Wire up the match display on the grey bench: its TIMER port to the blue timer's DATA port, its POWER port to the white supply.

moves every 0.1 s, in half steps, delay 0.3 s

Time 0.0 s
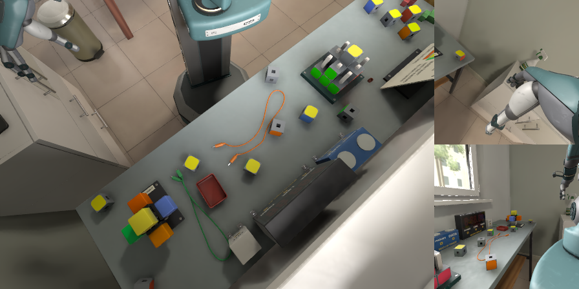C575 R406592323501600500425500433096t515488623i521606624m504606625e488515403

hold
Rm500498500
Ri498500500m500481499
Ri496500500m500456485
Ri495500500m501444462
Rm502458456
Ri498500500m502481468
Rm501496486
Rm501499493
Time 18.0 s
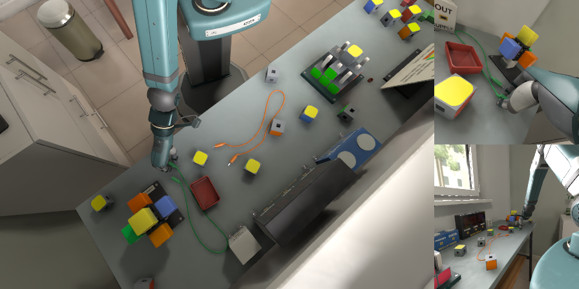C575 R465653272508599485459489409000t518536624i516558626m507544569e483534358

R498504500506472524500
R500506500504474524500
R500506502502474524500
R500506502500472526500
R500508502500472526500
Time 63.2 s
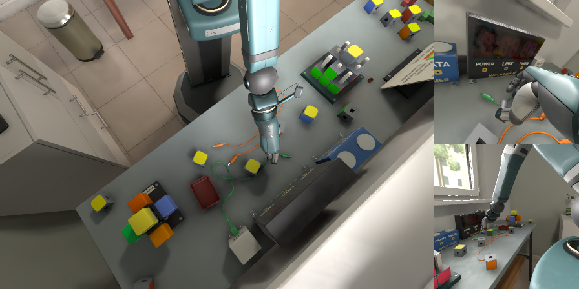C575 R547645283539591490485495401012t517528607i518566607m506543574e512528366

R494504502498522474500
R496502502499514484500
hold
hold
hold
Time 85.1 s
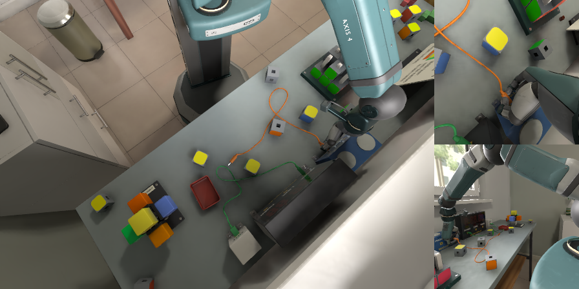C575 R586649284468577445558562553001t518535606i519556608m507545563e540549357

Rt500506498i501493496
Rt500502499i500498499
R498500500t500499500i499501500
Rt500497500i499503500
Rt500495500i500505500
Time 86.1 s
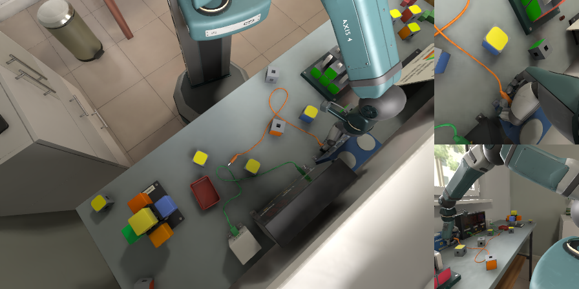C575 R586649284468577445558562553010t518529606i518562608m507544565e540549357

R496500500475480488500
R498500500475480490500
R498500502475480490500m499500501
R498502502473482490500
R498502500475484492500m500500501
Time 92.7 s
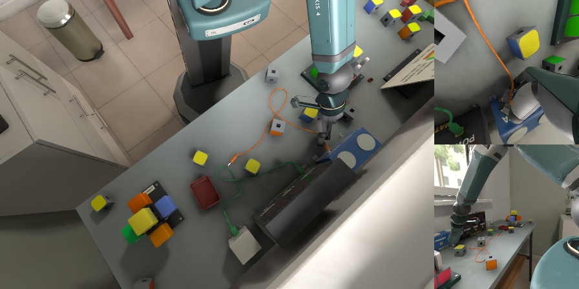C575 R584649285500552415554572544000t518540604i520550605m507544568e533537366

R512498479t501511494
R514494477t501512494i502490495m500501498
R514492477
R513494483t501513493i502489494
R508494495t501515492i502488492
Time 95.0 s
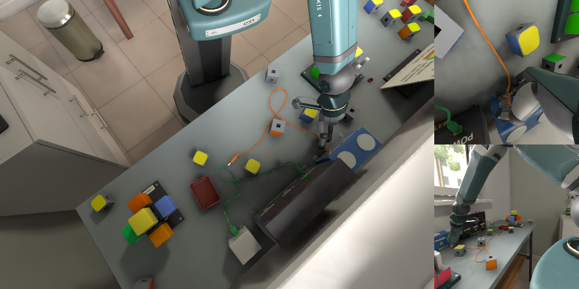C575 R585648285501552414554572544011t518528607i517566608m506543574e533537366

R500500500
Rt500504500i500495500
hold
R502502500t500504500i500495500
Ri501495500
R502500500t500502500i501495500
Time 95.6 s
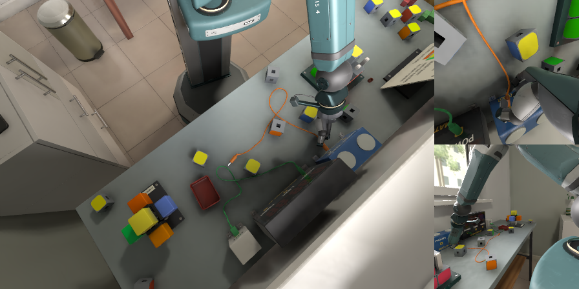C575 R584648286501552414554572544010t517529606i517565608m506543574e532536366

Rt500502500i501495500
Rt500503500i500495500
R498500498t500503500i500495500
Rt500500499i500498498
R500500496t501503497i501496496m500500498
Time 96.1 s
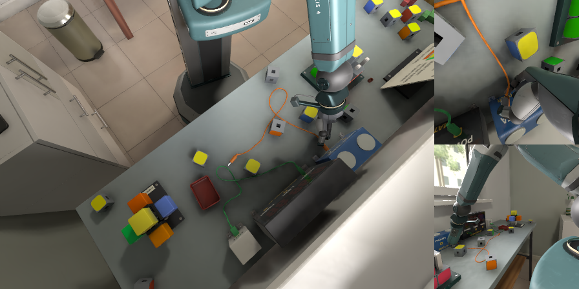C575 R585648286501552414554572544001t517534606i519557608m506543574e533536366

R502500496t501506496i502493495m500500497
Rt501508496i502492496
Ri501492496m500500497
Ri500495498m501500497
Rt500506498i500495498m501500497
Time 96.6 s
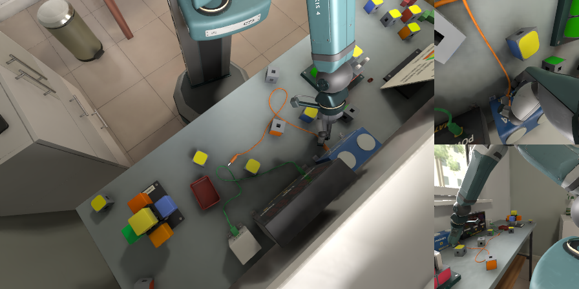C575 R584649286501552414554572544000t518536605i519554607m506543572e533537366

Ri501495498m500500498
Rt500503498i500499499m499500500
R500500500t499497501i499507501m500500502
R500498502t499492503i498512502m500500505
R502498504t499492502i498513502m500500505
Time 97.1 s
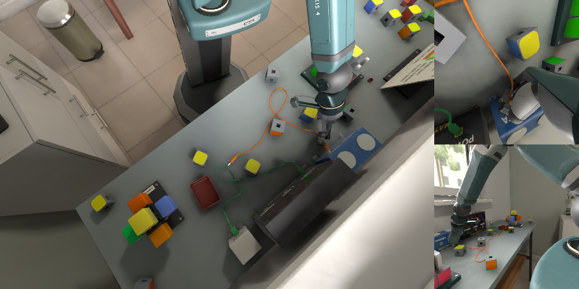C575 R584649286501552414554572544000t518539605i520549606m507543568e533537366

R502498504t499493501i498509501m500501503
R500498504t500498500i500503501m500501502
R500498502
Rt500501500i500499500
hold
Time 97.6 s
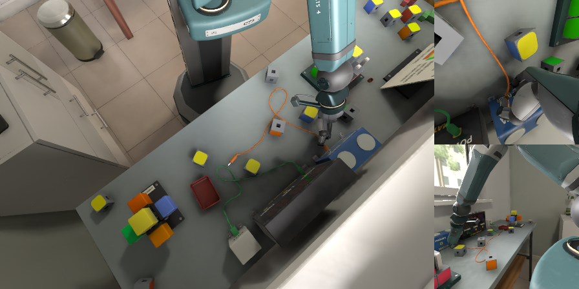C575 R585648287501552414554572544008t517531607i518563608m506543573e533536366

hold
Rt500505500i501495500
Rt500504500
Ri500495500
Rt500502500i500495500
Ri500495500
Rt500499499i500498499
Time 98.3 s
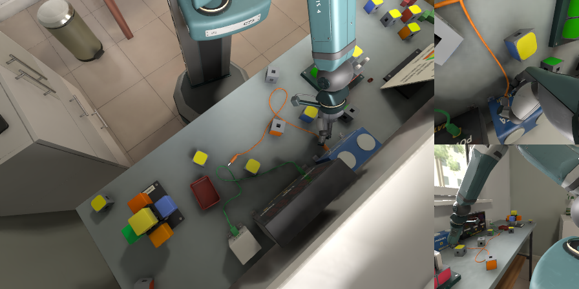C575 R585648287501552414554572544003t518534607i518560608m506544574e533536367

Rt500502497i501496497m500500498
Rt501505496i502494496m500500497
Rt501506496i501494496m500500497
Rt501508496i501492496m500500497
Rm500500497
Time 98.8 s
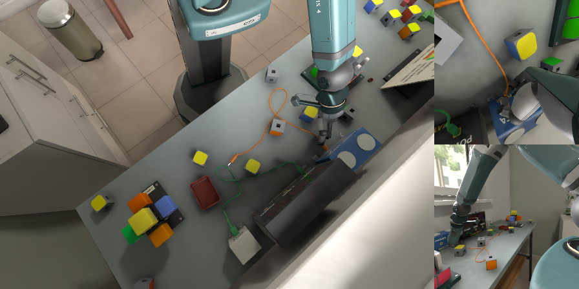C575 R585648287501552414554572544002t517534607i519556608m506544574e533536367

Rm500500497
Rt500506497i501494497m500500497
Rt500504498i501496498m500500497
Rm500500497
hold
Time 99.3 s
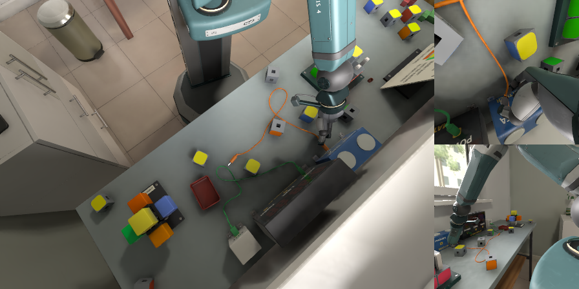C575 R585648287501552415554572544001t518534607i518556608m507544569e533536366

hold
Rt500502499i500498499
Rt500499500i499500500m500500501
Rt500498500i500502500
Rt500495501i500505500
Rt500496500i499507500m500500502
Rt500499500m500499505
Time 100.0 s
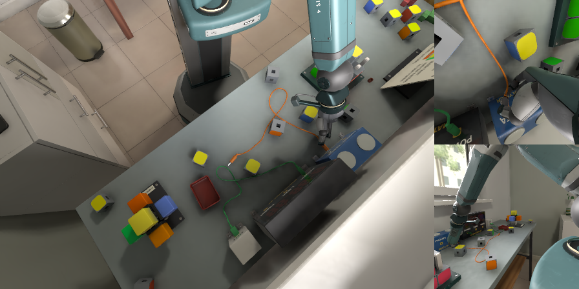C575 R585648287501552415554572544002t518533607i518556608m507544565e533536367

Rm500500506
Rm500500505
R500500500506504502500m500500504
R500500500516512505500
R500500498525520506500
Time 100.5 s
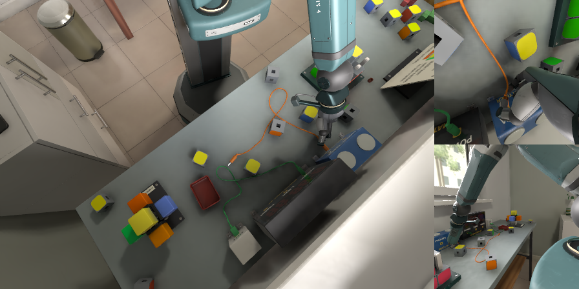C575 R585648287501552414554572544008t518530607i518563608m507543570e533536367

R500500496527524508500i500500499
R500502498527524508500
R500502498525524508500
R500500498519518506500
R500500498508508503500
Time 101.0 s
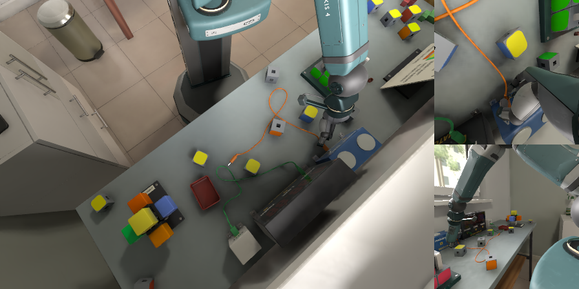C575 R584649287488565425557567548008t518530607i518564608m507543574e534539364

R500500500
hold
hold
Rt500505499i500495500
hold
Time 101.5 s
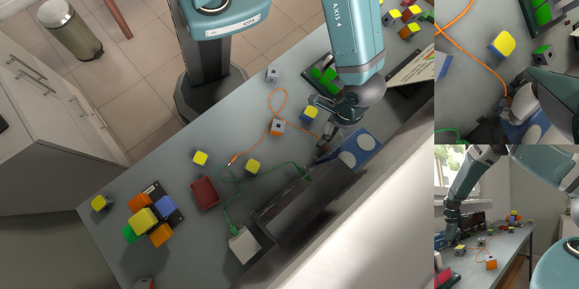C575 R584649287476573436560563549008t518530607i518564607m507543574e536542361

Ri501495500
Rt500502500i501495500
Ri501495500
Rt500497500i500495500
Ri500495500
Rt500497500i500495500
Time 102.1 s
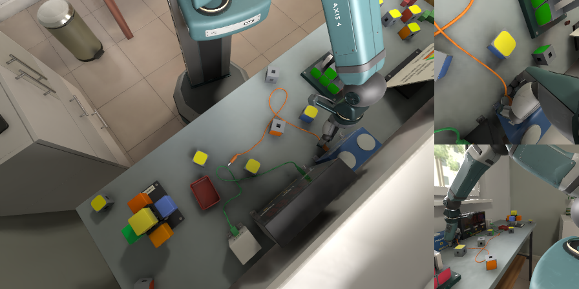C575 R584649287476573436560563549000t518535606i519557608m507543574e536542361

Ri501495499
Ri501495498
Rt500504499i500498498
Rt501509497i501494496m500500497
Rt501513494i502491493
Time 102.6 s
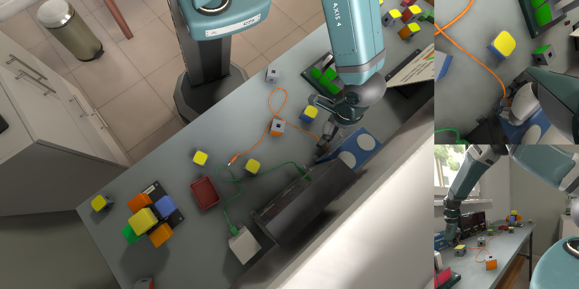C575 R584649287476573436560563549001t518531607i519551608m507543574e536542361

Rt501513494i502489493m500500497
Rm500500497
Ri502489493m500500497
R502500500t501513493m500500497
Ri502489493m500500497
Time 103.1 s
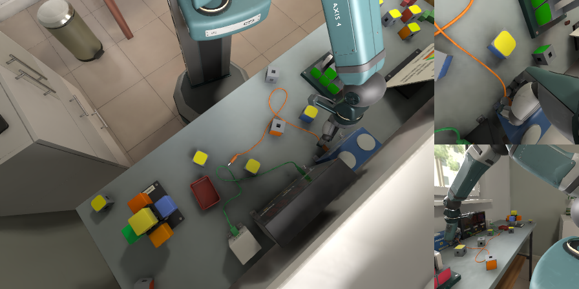C575 R584649287476573436560563549000t518534607i520550607m507543571e536542361

Rm500500497
Rm500500497
R500500498m500500497
Rm500501498
R502500496
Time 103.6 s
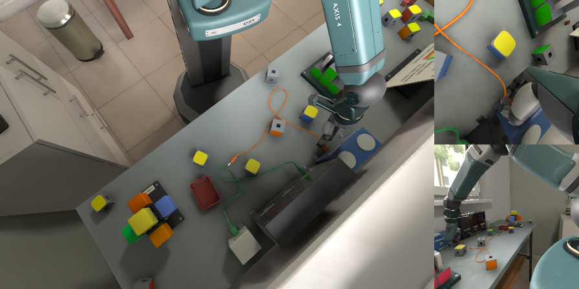C575 R584649287476573436560563549000t518534607i519550607m507543566e536542361

R503500494
R503500494m500501499
hold
hold
R502500494
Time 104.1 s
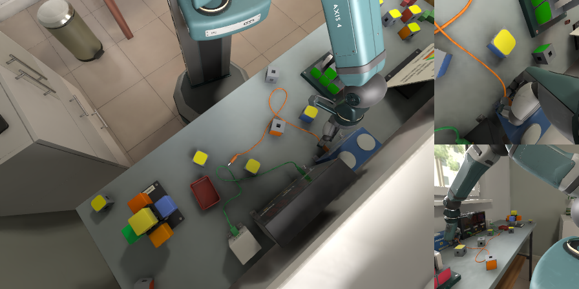C575 R584649286476573436560563549000t518534607i519550607m507544564e537543361

R503500492t501514493i503488492
R505498490
R507498489
R509498487
R511498487
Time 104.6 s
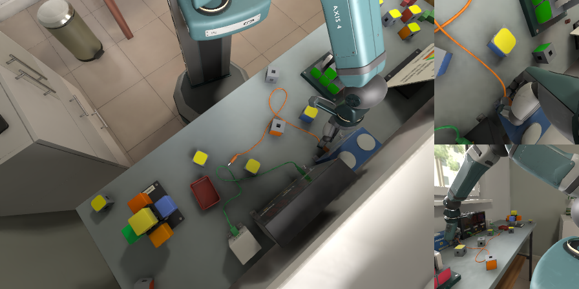C575 R584649286476573436560563549000t518534607i519550607m507545563e537543361

R511498485
R511498485
hold
hold
R509496487t501514493i503487492
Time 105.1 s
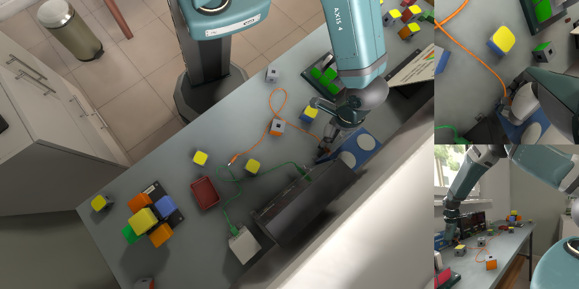C575 R585650285476573436560563549000t518535606i519550607m507545563e537544360

R509494485t501515492
R511494485
hold
R511496485
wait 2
R507496491
R502498498
